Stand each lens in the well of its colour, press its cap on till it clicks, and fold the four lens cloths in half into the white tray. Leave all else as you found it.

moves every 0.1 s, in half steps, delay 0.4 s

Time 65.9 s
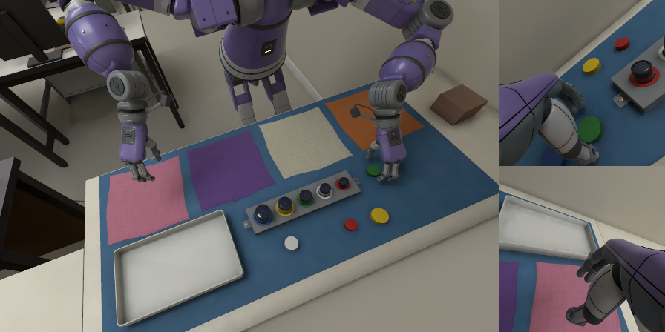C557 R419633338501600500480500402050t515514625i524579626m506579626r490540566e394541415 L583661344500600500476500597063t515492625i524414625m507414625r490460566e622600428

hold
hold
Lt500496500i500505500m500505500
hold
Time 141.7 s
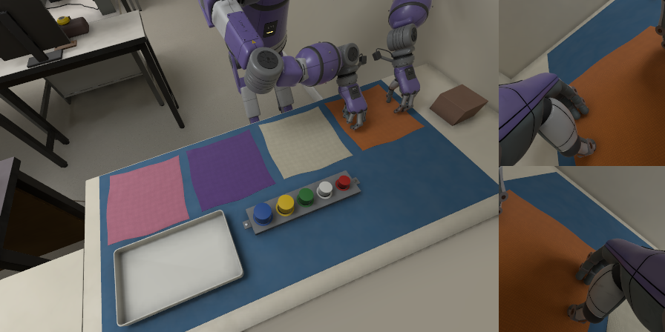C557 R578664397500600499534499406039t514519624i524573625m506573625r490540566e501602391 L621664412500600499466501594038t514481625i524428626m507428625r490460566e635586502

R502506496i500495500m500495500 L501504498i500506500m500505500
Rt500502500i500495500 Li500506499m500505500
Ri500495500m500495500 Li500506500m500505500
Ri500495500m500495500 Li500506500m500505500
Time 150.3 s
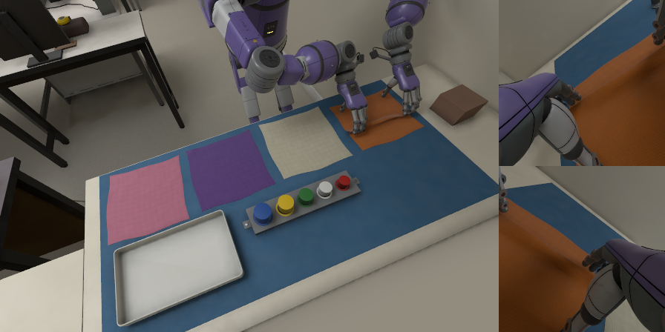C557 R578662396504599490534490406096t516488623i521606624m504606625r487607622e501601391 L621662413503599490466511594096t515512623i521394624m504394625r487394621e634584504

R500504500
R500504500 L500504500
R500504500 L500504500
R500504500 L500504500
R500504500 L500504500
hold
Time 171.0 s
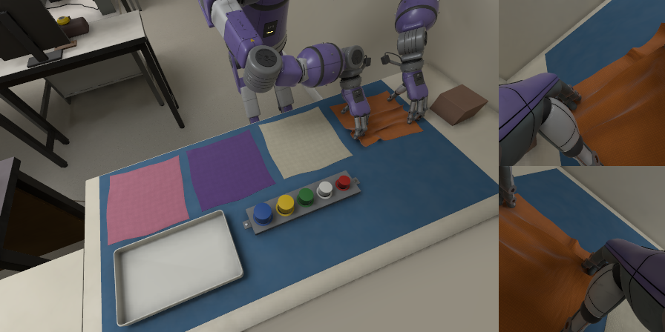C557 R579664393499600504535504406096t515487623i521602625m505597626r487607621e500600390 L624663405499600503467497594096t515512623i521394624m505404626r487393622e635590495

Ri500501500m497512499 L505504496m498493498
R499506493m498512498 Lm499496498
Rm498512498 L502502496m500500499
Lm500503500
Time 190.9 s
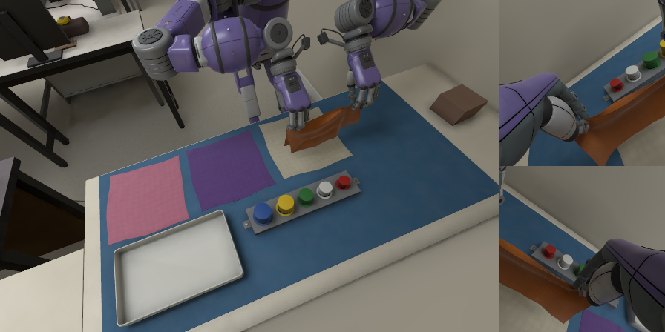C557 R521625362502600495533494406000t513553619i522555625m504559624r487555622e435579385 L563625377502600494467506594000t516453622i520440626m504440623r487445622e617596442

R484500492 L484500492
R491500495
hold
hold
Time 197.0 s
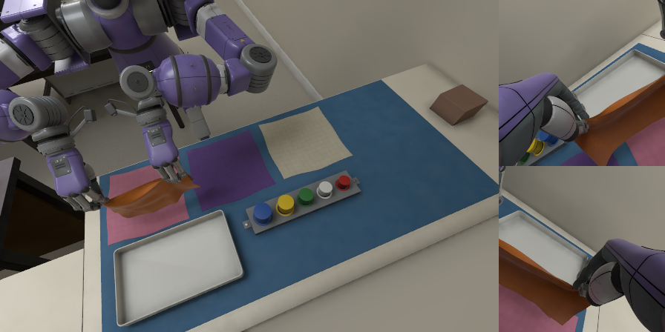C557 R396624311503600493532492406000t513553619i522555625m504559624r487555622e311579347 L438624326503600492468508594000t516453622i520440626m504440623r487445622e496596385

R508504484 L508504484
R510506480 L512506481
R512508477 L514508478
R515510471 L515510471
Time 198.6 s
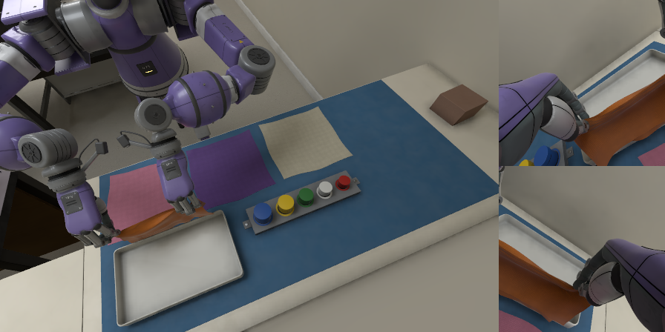C557 R406631292503600492532492406000t513553619i522555625m504559624r487555622e323582340 L448631307503600492468508594000t516453622i520440626m504440623r487445622e495596384

R511522470 L513522471
R511522470 L512524472
R510524471 L510524471
R510526471 L510524471
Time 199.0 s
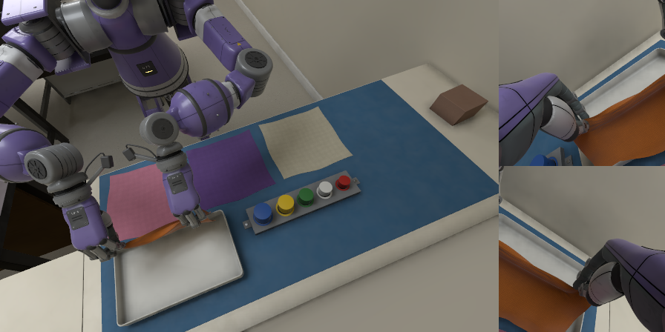C557 R409634286503600492532492406000t513553619i522555625m504559624r487555622e328584338 L451634301503600492467509594000t516453622i520440626m504440623r487445622e493597383

R510526471 L512524472
R510526471 L512526472
R511526474 L511526474
R511526474 L509528473
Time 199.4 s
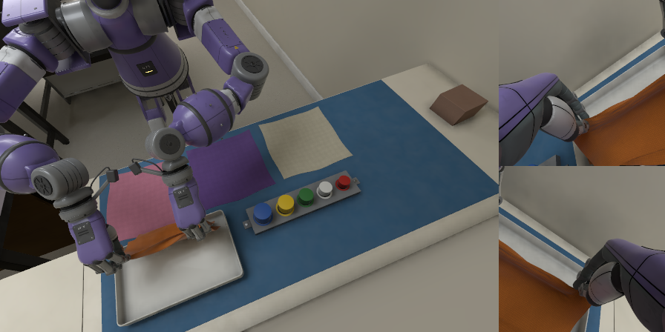C557 R411639279503600492533491406000t513553619i522555625m504559624r487555622e332586337 L453640294503600492467509594000t516453622i520440626m504440623r487445622e490599382

R509526473 L509526473498500499500e483500489
R509528473498500499500 L511526474
R509530473 L510526476
R510530476 L509530478
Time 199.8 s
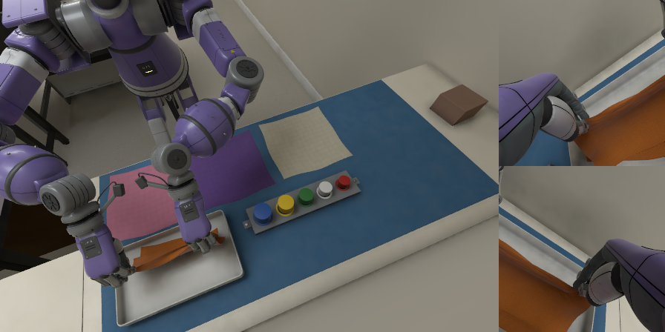C557 R413645273503600492533491406000t513553619i522555625m504559624r487555622e337589336 L455645288503600492467509594000t516453622i520440626m504440623r487445622e487600380

R510528476 L508530475
R507530477 L507532477
R506532479 L508530479
R506530483 L508528484498498499500
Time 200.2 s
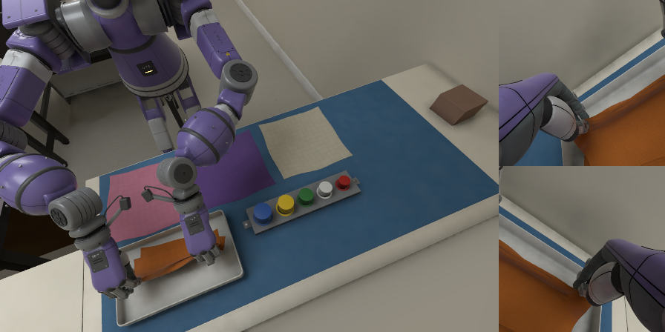C557 R415651268503600492533491406000t513553619i522555625m504559624r487555622e342591336 L457651283503600491467509594000t516453622i520440626m504440623r487445622e483601378

R506524488498500499500 L505524487
R504520488 L504522488
R503518490 L503516490
R502512492 L504512493
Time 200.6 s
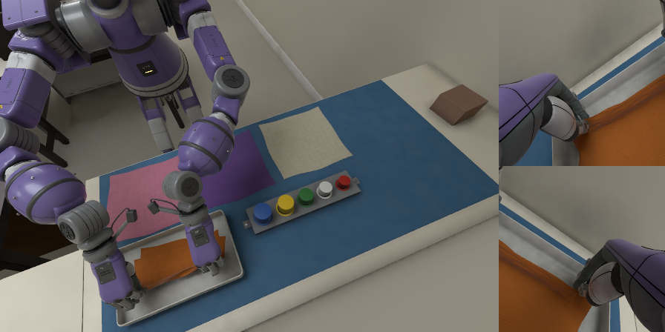C557 R417657263503600492533491406000t513553619i522555625m504559624r487555622e348594336 L459657278503600491467509594000t516453622i520440626m504440623r487445622e478603376

R502508496 L502508496
R501504498 L501504498
hold
hold
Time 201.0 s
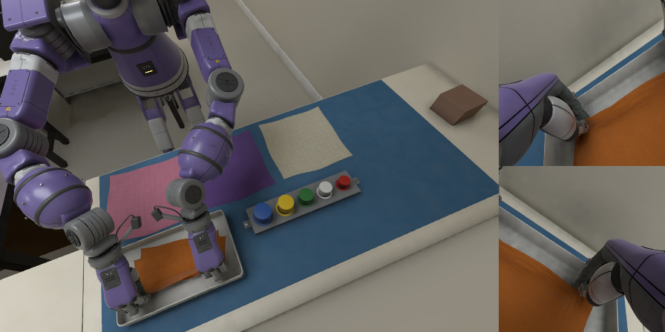C557 R418661261504600491533490406000t513553619i522555625m504559624r487555622e352597336 L460661276504600491466510594000t516453622i520440626m504440623r487445622e474604375

hold
Rt503503499i499493497m500499500r500501500 Lt501490496i500512496m500501500r500499500
Rt502492502i499500499m500502500r500505500 Lt500502499i500505498m500498501r500495500
Rt502479505i500508500m500506501r500509500 Lt500515502i500497499m500495502r500490500
Rt502475505i500511501m500507501r501509499 Lt499519502i500494499m500494501r500490500
Ri500509501r500507500 Lt499518502i500492500
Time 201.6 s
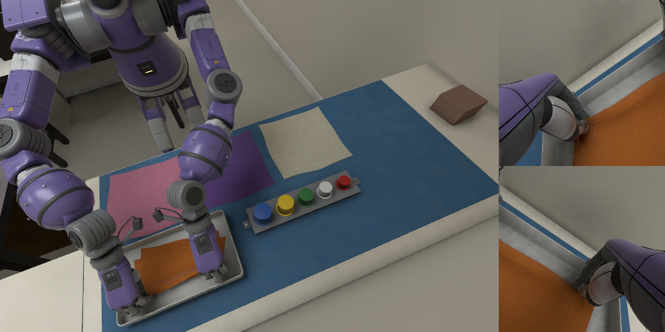C557 R418662261504600491533490406000t513553619i522555625m504559624r487555622e353597336 L460662276504599491466510594000t516453622i520440626m504440623r487445622e473604375

Rr500504500 Lt500508501m500498500
Li500499501
hold
hold
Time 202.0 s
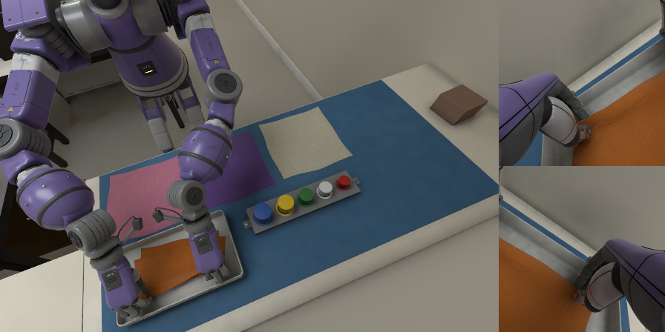C557 R418662260504600491533490406011t515537623i522562625m504564625r487563622e353597336 L460662276504599491466510594013t515465624i521438625m504436625r487436622e473604375

hold
R500492500 L500494500
R500486500 L500486500
R500476500 L500476500
R500470500 L500468500
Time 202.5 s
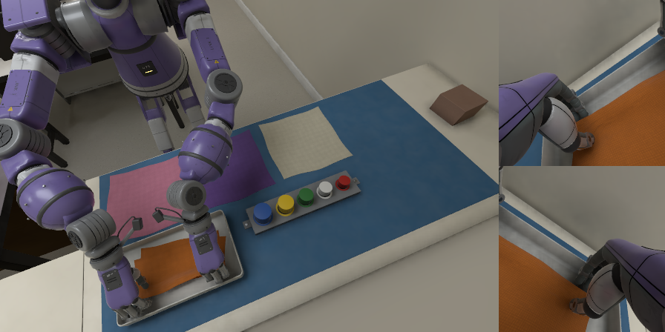C557 R418662260504600491533490406024t515527624i521566625m504566625r487567622e353597336 L460662276504599491466510594024t515473624i521434626m504434625r487433622e473604375

R499460502 L498460504
R496456507 L496456507
R495456515 L495456513e527480505
R492462521 L492462521
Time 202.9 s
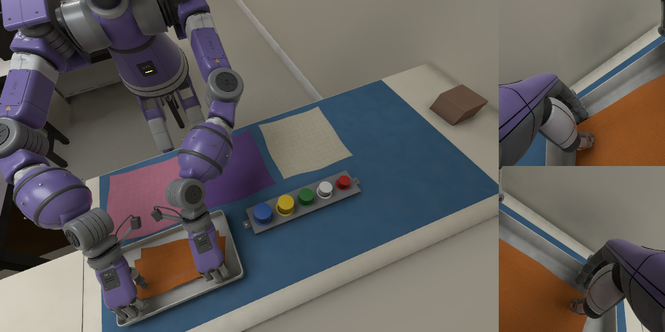C557 R418659260504600491533490406024t515527624i521566625m504566625r487567622e352596336 L460659276504599490466510594024t515473624i521434626m504434625r487433622e474603375

R490472524 L490474524
R492482525 L490482524
R493488519 L493488519
R495492513 L495492513
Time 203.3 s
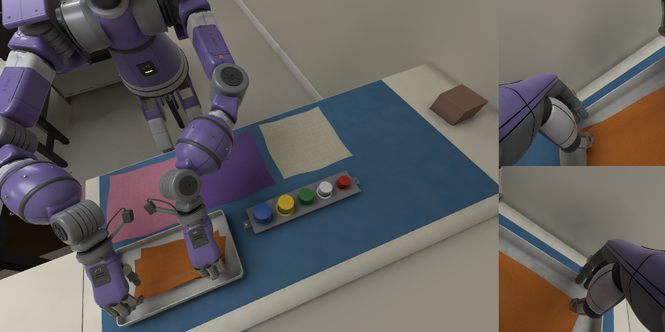C557 R417651262504599491533490406024t515527624i521566625m504567625r487567622e348592335 L459651277504599490466510594024t515473624i521434626m504434625r487433622e478600375

hold
L499500502
R500500500
hold
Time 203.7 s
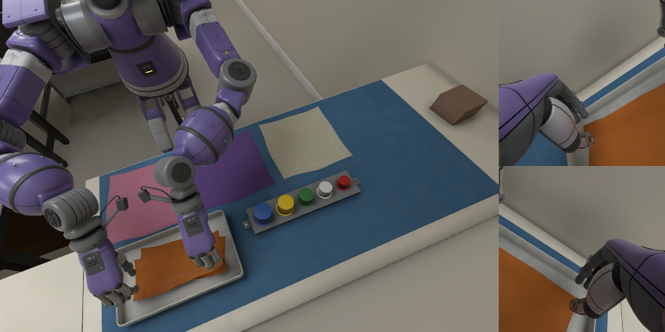C557 R415646267504599491533490406024t515527624i521566625m504567625r487567622e343590335 L458646282504599490466511594024t515473624i521434626m504434625r487433622e483599377

hold
R498504504 L500504500
R496508507502498501500 L500510500502498501500
R495514513504496502500 L500518500504498502500
R495520518504496502500 L500522500504496502500
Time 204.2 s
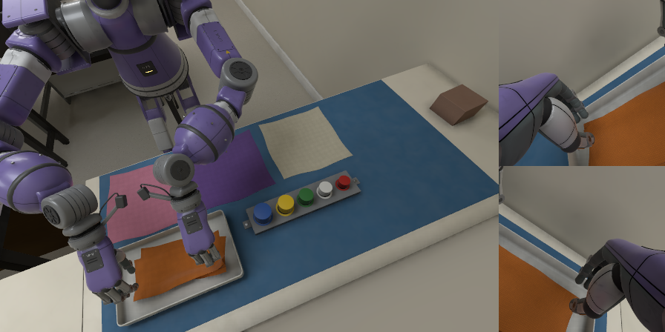C557 R415646268504600491533490406024t515527624i521566625m504567625r487567622e342590335 L457646283504599491466510594024t515473624i521434626m504434625r487433622e483599378

R495528522505496503500 L502530501505496503500
R493534523505494503500 L502536501506494501500
R494538520507494504500 L502540501506494501500
R497540514508494502500 L500538500505494503500
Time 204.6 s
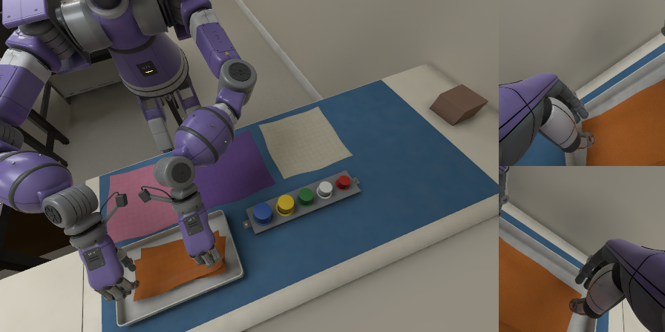C557 R415648270503600492535492407024t515527624i521566625m504567625r487567622e341590336 L457648283503600492465508593024t515473624i521434626m504434625r487433622e482600377

R501536507506496501500 L503532499505496503500
R500532504504496502500 L500528500505496503500
R500522500504496502500 L500520500
R498516499 L500514500502498501500
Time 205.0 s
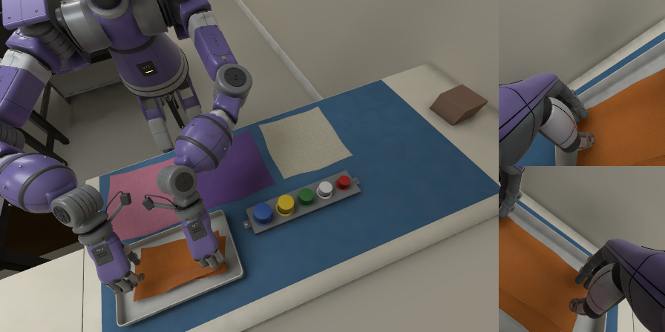C557 R413655274501600497538496408024t515527624i521566625m504567625r487567622e339592336 L458656283502600496461504592024t515473624i521434626m504434625r487433622e479602377

R498510499
hold
hold
hold
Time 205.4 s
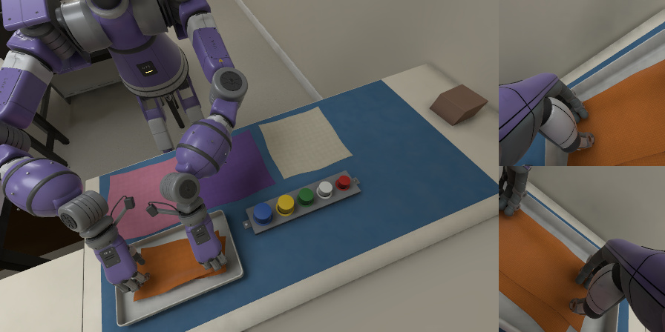C557 R413660275500600500541500409024t515527624i521566625m504567625r487567622e341595337 L458661283500600500459501591024t515473624i521434626m504434625r487433622e476604376

L500502500
R500502500
R500504500 L500504500
hold
R500502500 L500504500
R500502500
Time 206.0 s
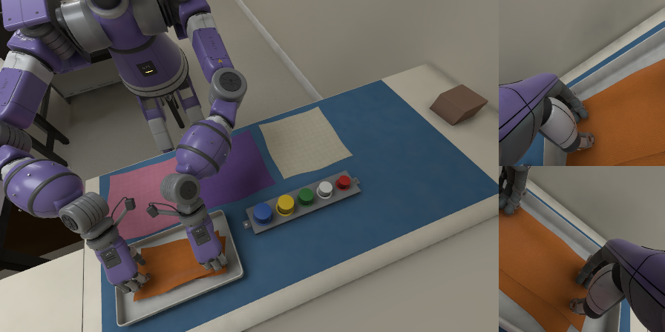C557 R413661275500600500541500409024t515527624i521566625m504567625r487567622e341595337 L458661283500600500459500591024t515473624i521434626m504434625r487433622e475604376

R500504500 L500502500
L500502500
R500504500 L500504500
hold
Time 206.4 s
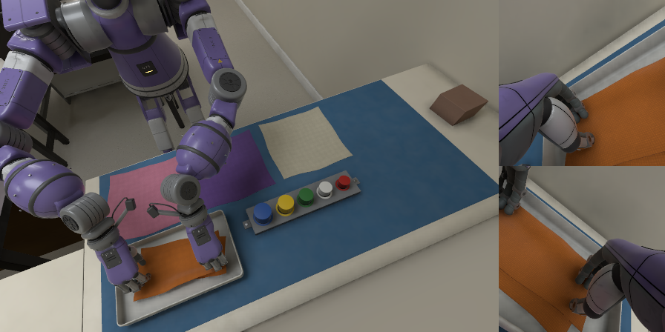C557 R413662275500600500541500409024t515527624i521566625m504567625r487567622e341595337 L458662283500600500459500591024t515473624i521434626m504434625r487433622e475605376

hold
hold
hold
R502502501 L503502499
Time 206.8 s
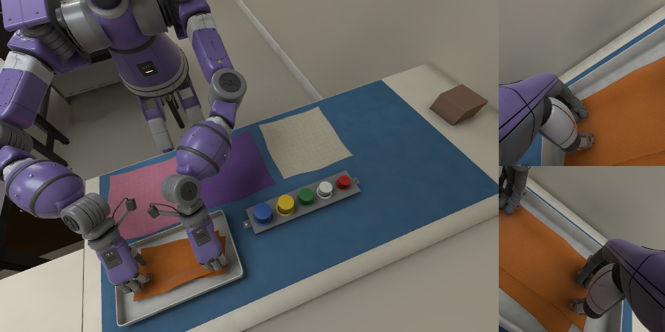C557 R413663275500600500541500409024t515527624i521566625m504567625r487567622e341596337 L458662283500600500459500591024t515473624i521434626m504434625r487433622e475605376

R501502503500502500500 L503504499500502500500
R503504504500504500500 L504504497500504500500
R502504505500506500500 L504504497500506500500
R503502508500508500500 L505502496500508500500
R504502509500508500500 L506502496502508501500t499499500i501499500
R504504509500508500500 L506504496502508501500
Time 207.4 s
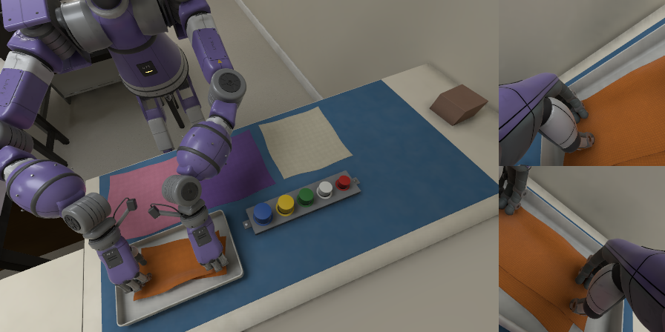C557 R413663275500600500540500408024t515527624i521566625m504566625r487567622e342596337 L458663283500600500460500592024t515473625i521434626m504434625r487433622e475605376

R504504509500508500500 L506504496500508500500
R503502508500508500500 L505502496500508500500i500498500
R504504506502506501500 L505502496500506500500m500499501
R503504504502504501500
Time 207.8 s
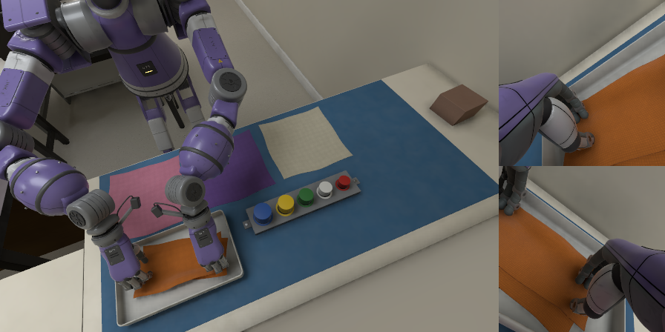C557 R414663277500600500535500406024t515528624i521566625m504567625r487567622e342596337 L459663282500600500465500594023t515473625i521435625m504434625r487433622e475605376

R501502503500502500500m501500501 L501502498500502500500
Rt501498500 L501502498
hold
hold
